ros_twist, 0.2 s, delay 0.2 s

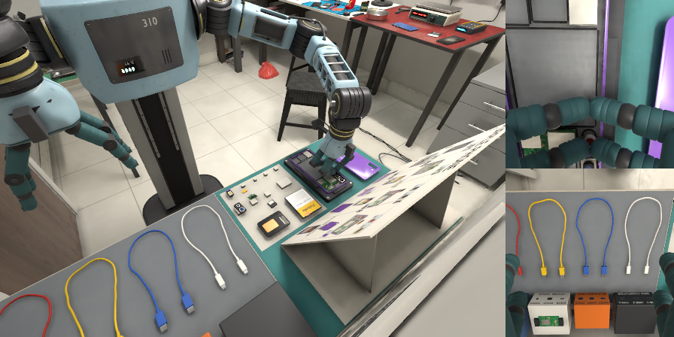R 463 -198 1046, 0 0 -100, 0 100 0, 112, tips 19 -66 131, 19 66 131, -19 66 131, -19 -66 131. L 510 321 780, -4 0 -100, 0 100 0, 0, tips 19 6 109, 19 -7 109, -19 -8 110, -19 8 110. Base. Camera 809 -123 1297, -59 37 -71, 56 83 -3

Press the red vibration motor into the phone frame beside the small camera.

right_twist: {linear: {x: 0.000, y: 0.000, z: 0.000}, angular: {x: 0.00, y: 0.00, z: 0.00}}
right_gripper: {position: 0.112}
right_thumb: {thumb_x: 0.000, thumb_y: 0.000, thumb_z: 0.000}
right_index: {index_x: 0.000, index_y: 0.000, index_z: 0.000}
right_middle: {middle_x: 0.000, middle_y: 0.000, middle_z: 0.000}
right_ring: {ring_x: 0.000, ring_y: 0.000, ring_z: 0.000}
left_twist: {linear: {x: -0.001, y: -0.001, z: -0.003}, angular: {x: 0.00, y: 0.00, z: 0.00}}
left_gripper: {position: 0.000}
left_thumb: {thumb_x: 0.000, thumb_y: 0.000, thumb_z: 0.000}
left_index: {index_x: 0.000, index_y: -0.001, index_z: 0.005}
left_middle: {middle_x: 0.000, middle_y: -0.012, middle_z: 0.001}
left_ring: {ring_x: 0.000, ring_y: 0.006, ring_z: 0.001}
cmd_vel: {linear: {x: 0.000, y: 0.000}, angular: {z: 0.00}}
